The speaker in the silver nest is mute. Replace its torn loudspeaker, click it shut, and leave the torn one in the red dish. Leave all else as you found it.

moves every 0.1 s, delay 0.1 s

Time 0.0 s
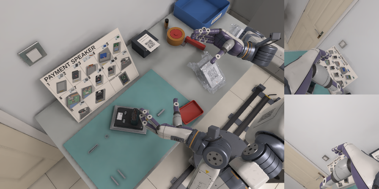C566 R555637355410497456456485589096t515488623i521606624m504606625r487607622l472604602e635695413 L516654307470520593595496531096t515512623i521394624m504394625r487393622l472396602e540708220

hold
Lm500502500
Li498500500m500519499r500511501l500502501
Li496500500m500544485r500542494l502524507
Li495500500m502554462r502563467l506554496
Lm502540457r503550448l507560468
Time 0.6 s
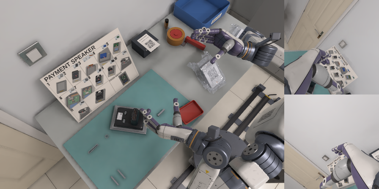C566 R555637355410497456457485589096t515488623i521606624m504606625r487607622l472604602e635695413 L516654307470520593595496531085t515512623i518395624m504429617r487424620l473412608e540708220

Li498500500m502517470l505537455
Ll501510465
Lm500501494l500500486
Lm500500495r500499495l500499495
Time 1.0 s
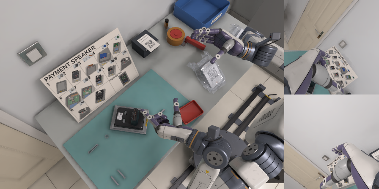C566 R555637355410497456457485589096t515488623i521606624m504606625r487607622l472604602e635695413 L516654307470520593595496531072t515512623i515395624m506457578r490461570l478462563e540708220

Rm500498500 Ll500499497
Ri498500500m500481499r500489501l500498501 Lr500500498l501500498
Ri496500500m500456485r500458494l502476507 Lr500500499
Ri495500500m502445462r502437467l506446496
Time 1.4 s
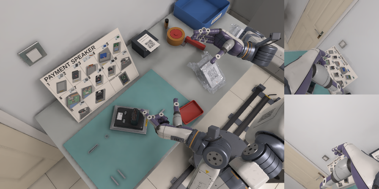C566 R555637355410497456457485589096t515488623i520606624m504593625r487599622l472602603e635695413 L516654307470520593595496531072t515512623i515394624m506457574r490460567l479461560e540708220

Rm502460457r503450448l507440468
Ri498500500m502483470l505463455
Rl501490465
Rm500499494l500500486
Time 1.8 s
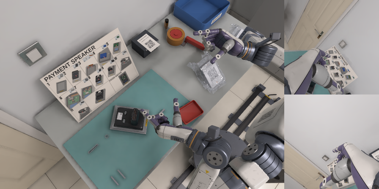C566 R555637355410497456457485589071t515488623i516605624m506543580r490539572l479538570e635695413 L516654307470520593595496531072t515512623i515394624m506457574r490460566l479461560e540708220

Rm500500495r500501495l500501494
B500505506
B500516520
B500531538
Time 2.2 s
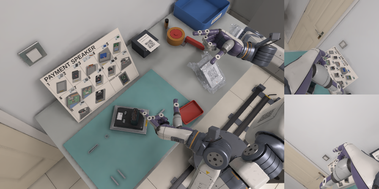C566 R553637352412496454455485588072t515488623i515606624m506543574r490540566l479539560e630695411 L515654303468521592594496533072t515512623i515394624m506457574r490460566l479461560e540708216

B501543553
B503549560
B505548560
B506541552
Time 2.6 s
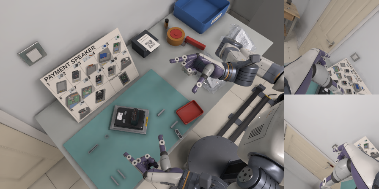C566 R528637318421497439440485579072t515488623i515606624m506543574r490540566l479539560e597695391 L500655264453520586587496548072t515512623i515394624m506457574r490460566l479461560e540709184

B505529538
B503513518
hold
hold
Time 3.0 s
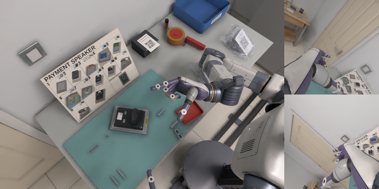C566 R520637304425497434435485574072t515488623i515606624m506543574r490540566l479539560e583695382 L495655247447520583584495554072t515512623i515394624m506457574r490460566l479461560e541709171

hold
hold
hold
hold
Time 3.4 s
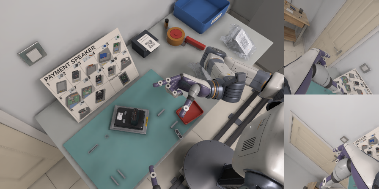C566 R521637306425497434435485575072t515488623i515606624m506543574r490540566l479539560e584695382 L496654249447520583584496554072t515512623i515394624m506457574r490460566l479461560e541708172

hold
hold
hold
hold
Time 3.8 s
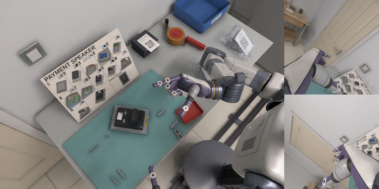C566 R521637306425497434435485575072t515488623i515606624m506543574r490540566l479539560e584695382 L496654250447520583584496554072t515512623i515394624m506457574r490460566l479461560e541708172

R496507506502497498500t500503501i500497501 L496506508498503500500t500497501i500503501
R491516514504494496500t500512501i500489501 L491513517496507499500t500488501i500511501
R486526524507491494500i500489501 L486521526493510499500i500511501
R482532527509488492500t500512500i500487500e533510531 L483526532492513499500t500488500i500513500
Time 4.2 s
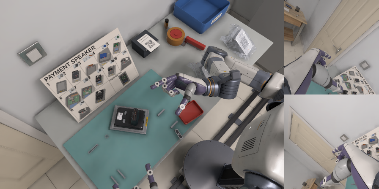C566 R519641309428502430431484571060t515496625i515597625m506543574r490540566l479539560e587697385 L494658254453524585587497549060t515504625i515403625m506457574r490460566l479461560e541709172

R480538528511486491500t500511500i500487500e537505533 L483530535491514499500t500489500i500513500
R480542528511486491500t500513500i500487500e537501531 L484532536490515499500t500487500i500513500
R481545526511486491500t500513500i500493500 L487533535489515499500t500487500i500513500
R480547525511486491500t500510500i500491500m500500499r500500499l500500499 L490534534488515500500t500489500i500505500
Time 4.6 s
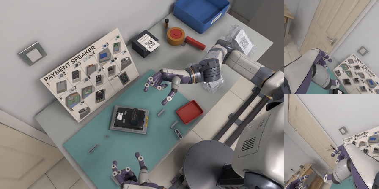C566 R512657319443520420418484555037t515510624i515581625m506543574r490540566l479539560e600699397 L488670268470536588595501532037t515490624i515419625m506457574r490460566l479461560e541708171

R481549522510487492500t500502500i500496500m500501500r500500499l501500500 L494535533488514501500t500497500i500505500
R481552520509488492500t500500499 L499536532487513501500t500498500
R482553517509489492500t501515497i501485497m500500499r500501498l500500499 L503535533486512500500
R483553516509490492500t500501500i499500500m500499500r500500501l500500501 L506534534484511500500t501489498i501512498m500500498r500499498l500499498
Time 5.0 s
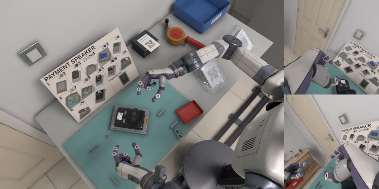C566 R505678327461536415408488538029t515516624i516576625m506544574r490540566l479539559e608698403 L487685281486550585599506513027t515483624i515425625m506457574r490460566l479461560e539703172

R483553516509490493500i499504501m500500501r500500501l500500501 L506532537484509500500t500496500i500504500m500499500r500500499l500499500
R483553516509490493500m500500501l500500501 L506530539483508500500t499501500i499497500m500500501r500500501
R484551516508491493500e491510492 L505528542483508499500r500500501l500500501
R485549515507492493500e489510490 L504527543483507498500t500503500
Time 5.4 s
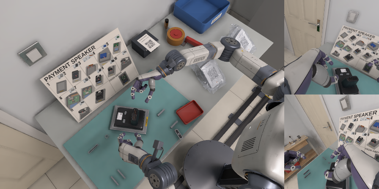C566 R498701334479550416403495522028t515517624i515577626m506544574r490540566l479539560e606702401 L490699297498570571600506497024t515480624i515426625m506457574r490460566l479460560e525711191

R487542513506493494500 L502526544483507498500
R490531509505494496500 L502523542484506498500
R495518505 L501519535486505498500
L501514527490504498500
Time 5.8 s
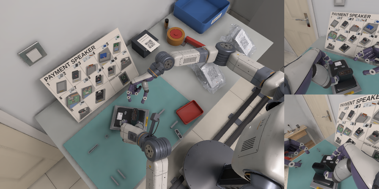C566 R495715338488556418401500514028t515517624i515577626m506544574r490540566l479539560e603705397 L491708311505583556599502489025t515481624i515425625m506457574r490460566l479461560e518713207

L500508515494502499500
hold
hold
hold
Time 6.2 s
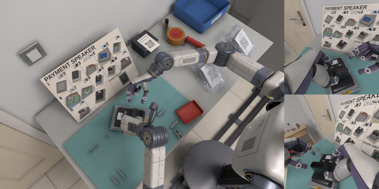C566 R495715339488557419401500514028t515517624i515577626m506544574r490540566l479539560e603706397 L491711316507587549599500486025t515481624i515425625m506457574r490460566l479461560e515713217

hold
R500504496 L501503502
R499508491 L502506504
R499514486 L502510506
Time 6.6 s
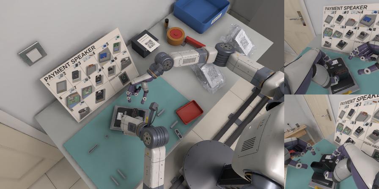C566 R495717337488557419401500514028t515517624i515577626m506544574r490540566l479539560e602706397 L492712317507587549599500486025t515481624i515425625m506457574r490460566l479461560e515713217

R499517483 L502513507
R499519481 L503514508
R499518481 L503513508
R499515484 L503511507
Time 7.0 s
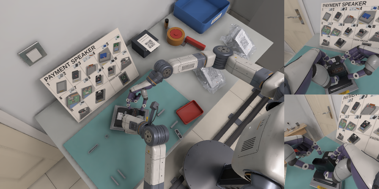C566 R494723330488557419401500514028t515517624i515577626m506544574r490540566l479539560e601710394 L493717320507587549599500486025t515481624i515425625m506457574r490460566l479461560e516716219

R500512487500501500500 L502509505500501500500
R500507493 L501506503
hold
R500500500
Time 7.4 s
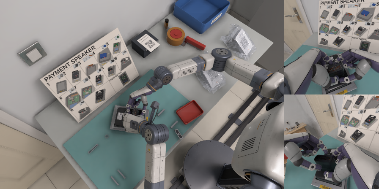C566 R494727327488557419401500515028t515517624i515577626m506544574r490540566l479539560e600711393 L493720321508587549599500485025t515481624i515425625m506457574r490460566l479461560e517718219

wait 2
Rt500506500i500494500 Lt500495500i500504500
hold
Ri500493499 Lt500495500
Rt500504500i500493499 Lt500496500i500504500
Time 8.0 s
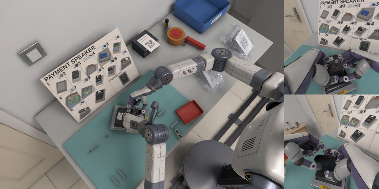C566 R494727327488557419401500515021t515522624i515572626m506543574r490540566l479539560e600711393 L493720321508587549599500485020t515477624i515428625m506457574r490460566l479461560e517718219

Rt500503500i500494500
Rt500503500i500501500 Lt500497500i500504500
Rt500504500 Lt500497500i500504500
Rt500504500 Lt500497500
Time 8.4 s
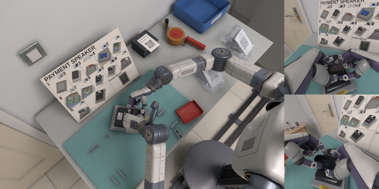C566 R494727327488557419401500515016t515525624i515569625m506543574r490540566l479539560e600711393 L493720321508587549599500485015t515474624i515432625m506457574r490460566l479461560e517718219

Rt500501500 Lt500501500i500504500
Rt501513497i502486497m500500499r500500499l500500499 L500500500i500504500
Rt502527491i504472491m500500497r500500497l501500497 Lt500492498i500506498m500500499
Rt504537483i506464484 Lt502477493i503520493m500500497r500500497l500500498
Rm500500497r500500497l501500497 Lt504465486i506532485
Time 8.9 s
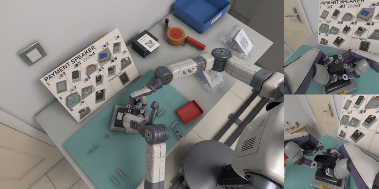C566 R494727327488557419401500515012t515528624i516567625m506543572r490540564l479539558e600711393 L493720321507587549599500485011t515472624i515435625m506457574r490460566l479461560e517718219

Rt504537483i506465484m500500497r500500497l501500497 Lt504464484i507534483m500500497r500500497l501500497
Rm500500497r500500497 Lt504464484i507535483m500500497r500500497
Rm500500497r500500497l500500498 Lm500500497l501499498
Lm500500497r500500497l500500498
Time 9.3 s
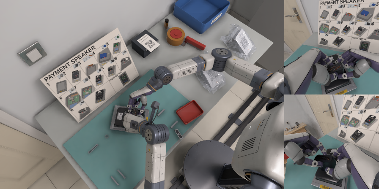C566 R494727327488557419401500515011t515529624i515567625m506544569r491540561l480539555e600711393 L493720321507587549599500485009t515470624i515436625m506456570r490460562l479461557e517718219

Rm500500497r500501497l500500498 Lm500500497r500500497l500500498
hold
Rm500500497l500501498 Lm500500497r500499497l500499498
R500502500m500501498r499501499 L500498500
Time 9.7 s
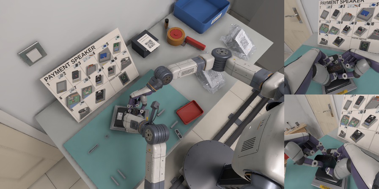C566 R494727327488557419401500515011t515529624i515567625m506544565r491541558l479539553e600711393 L493720321507587549599500485009t515470624i515436625m506456566r491460559l479460554e517718219

R500503500 L500497500
R500504500 L500493500m500499498r499499499l500499498
R500505500m500501499r500501499l500501499 L500490500
R500506500501500499500 L500488500
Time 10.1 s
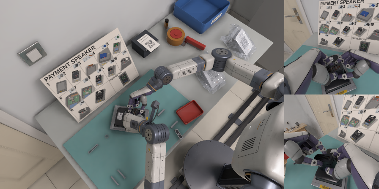C566 R494727327487557419401499515012t516529624i515567625m506545563r490541557l479540552e601712393 L493718321507587549599500485009t515470624i515436625m506456563r490459557l478459552e517717220

L499491500r500498499
L498491500
R499505500 L498492499
R499504500 L496492495
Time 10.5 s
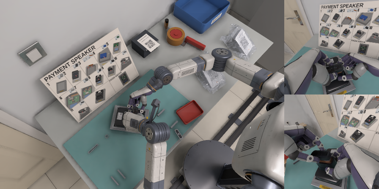C566 R494727327487557419401499515012t516529624i515567625m506545563r490542556l478541551e600711393 L493714321507587549599500485010t515470624i515436625m506455563r490457556l478458551e515715221

R500503500 L493492489
R500501500 L487491480
R500500500 L483490473
L479491467e504489468
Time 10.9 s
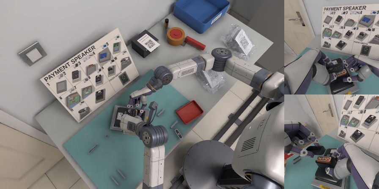C566 R494727327488557419401500515012t516529624i515567625m506545563r490542556l478541551e600711393 L490711316507587549599500485010t515470624i515436625m506455563r490457556l478458551e515713218

L479492465
L481494468
L485496475
L491498485
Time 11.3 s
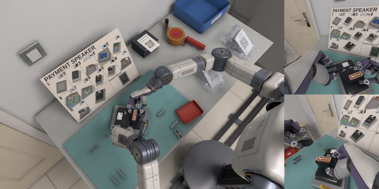C566 R494727327488558419401500515012t515529624i515567625m506545563r490542556l478541551e600711393 L482708302507587549599500485010t515470624i515436625m506455563r490457556l478458551e518709204

hold
L499500499
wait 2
Rt502519494i503481494 Lt504469487i506530487
Rt501500500i500499500 Lt503473489i505526489
Rt500498500i500502500 Lt503476491i504524491
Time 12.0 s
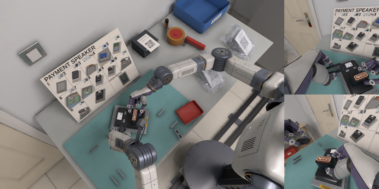C566 R494727327488558419401500515013t515529624i515568625m506545563r490542556l478541551e600711393 L481707300507587549599500485010t515470624i515436625m506455563r490457556l478458551e518709203

Rt500496500i500504500 Lt503478492i504522492
Rt500491500i500507500m500499503r500499502l500499501 Lt502479493i503520493
Ri500507500m500499506r500497503l501497503 Lt502480494
Rt500495500i500502500r500499506l501498505 Lt501481494i503519494
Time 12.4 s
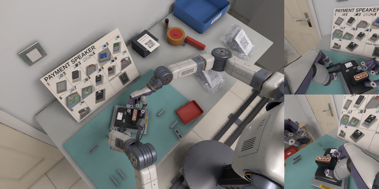C566 R494727327488558419401500515023t516522624i515574625m506545564r490541557l478541552e600711393 L481707300507587549599500485010t515470624i515435625m506455563r490457556l478458551e518709203

Rt500499500i500498500m500500506r500500504 Li503518494
R499497499502500500500m500500505r500499503 Lt502481494
R499494498505500499500t500501500m500499505r500500502l500500502e495486502 Lt502482494
R499489497509500499500r500500502
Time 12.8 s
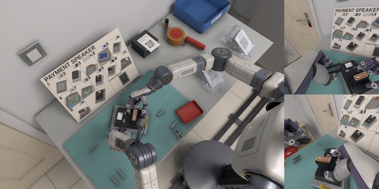C566 R494726327488559420401500515025t516519624i515574625m506544572r490540562l479539556e600711393 L481707300507587549599500485010t515471624i515435625m506455563r490457556l478458551e518709203

R500487497513500498500r500500502l500500502 Li503518494
R500486495515500498500r500500502 Lt502483495
R499487494517500497500r500500502l500500502
R499491493518500497500
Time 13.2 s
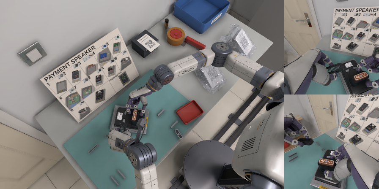C566 R494721325490574434401500515024t516520624i515573625m506543574r490540565l478539559e595699393 L481707300507587549599500485010t515471624i515435625m506455563r490457556l478458551e518709203

R498493493517500497500
R499497492515500498500
R499498493512500498500
R500499495508500499500
